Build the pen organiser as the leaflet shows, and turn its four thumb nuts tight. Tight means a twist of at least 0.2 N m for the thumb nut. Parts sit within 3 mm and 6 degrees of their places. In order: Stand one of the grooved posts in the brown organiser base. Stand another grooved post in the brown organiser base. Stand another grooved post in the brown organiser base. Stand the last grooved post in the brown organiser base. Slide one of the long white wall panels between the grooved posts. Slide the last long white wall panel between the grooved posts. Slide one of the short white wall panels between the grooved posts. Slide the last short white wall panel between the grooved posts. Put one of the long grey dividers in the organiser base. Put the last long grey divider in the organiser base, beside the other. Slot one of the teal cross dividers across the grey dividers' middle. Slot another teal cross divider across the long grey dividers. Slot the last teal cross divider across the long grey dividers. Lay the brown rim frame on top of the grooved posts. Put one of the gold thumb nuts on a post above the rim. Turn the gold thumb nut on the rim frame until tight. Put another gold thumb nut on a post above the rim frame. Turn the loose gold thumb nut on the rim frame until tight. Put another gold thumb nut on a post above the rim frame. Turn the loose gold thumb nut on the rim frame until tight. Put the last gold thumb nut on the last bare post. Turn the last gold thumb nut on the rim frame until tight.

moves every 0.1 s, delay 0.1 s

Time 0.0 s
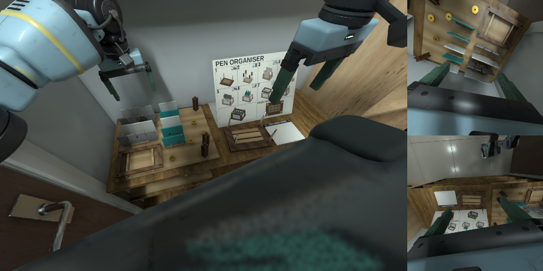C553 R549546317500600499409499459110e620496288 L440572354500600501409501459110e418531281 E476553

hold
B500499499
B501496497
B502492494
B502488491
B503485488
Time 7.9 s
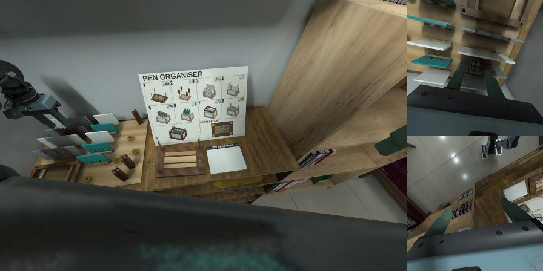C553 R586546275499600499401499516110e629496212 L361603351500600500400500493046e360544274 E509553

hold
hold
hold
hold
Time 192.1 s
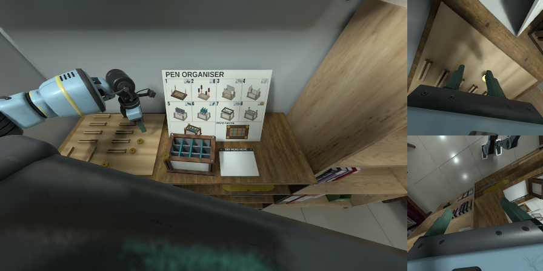C553 R589545266499600499403499526110e627496199 L429618355500600500540500409048e376555300 E515553

L493500478500485500500
L493500480500486500500
L495499483500489500500
L497499488500492500500
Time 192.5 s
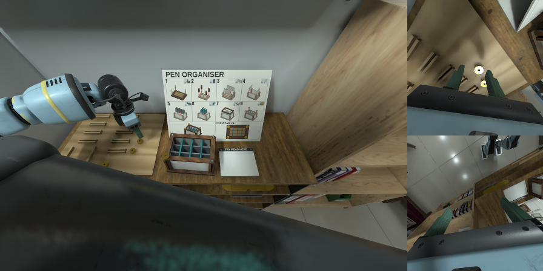C553 R589545266499600499403499526110e627496199 L427618347500600500558500419048e371553295 E515553

L498500493500495500500
L499501497
hold
L500501500
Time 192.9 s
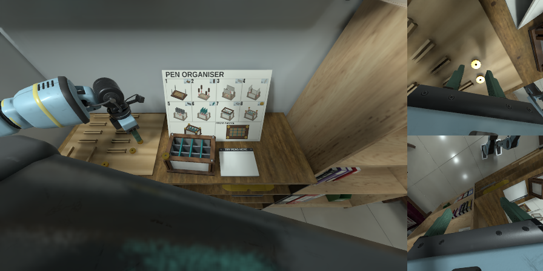C553 R589545266499600499403499526110e627496199 L426618343500600500565500424048e369553292 E515553

hold
hold
hold
L500505500500502500500
L500512499500503500500
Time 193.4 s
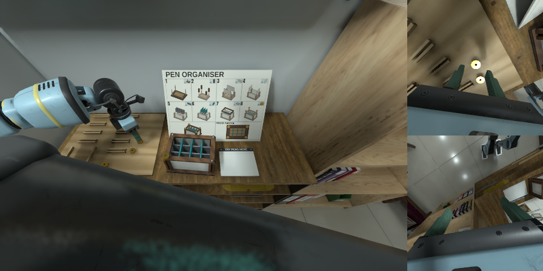C553 R589545266499600499403499526110e627496199 L426618343500600500565500424048e369553292 E515553

L500519499500503500500
L500523499500502500500
L500520499e503503503
L500513500
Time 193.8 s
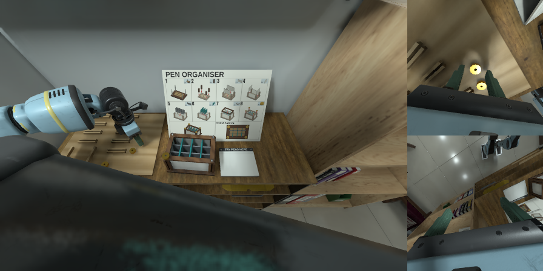C553 R589545266499600499403499526110e627496199 L426627343500600500562500421048e369555292 E515553

L500506500
hold
hold
L500500500500500500460
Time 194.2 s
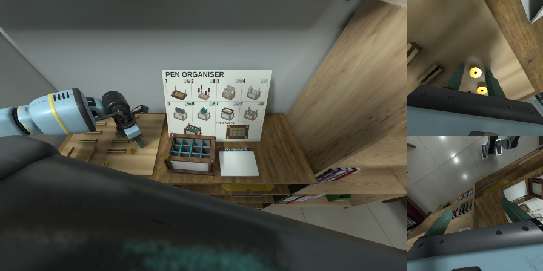C553 R589545266499600499403499526110e627496199 L426629343500600500562500421048e370555293 E515553

L500500500500500500460
L500500500500500500460
L500500500500500500471
hold
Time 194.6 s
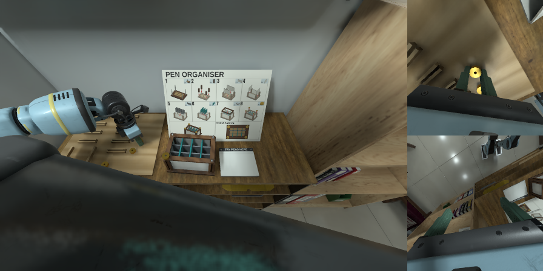C553 R589545266499600499403499526110e627496199 L426629343500600500562500421024e370555293 E515553

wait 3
L501493500
L503486499
L510478496500496500500
L519473492500490500500
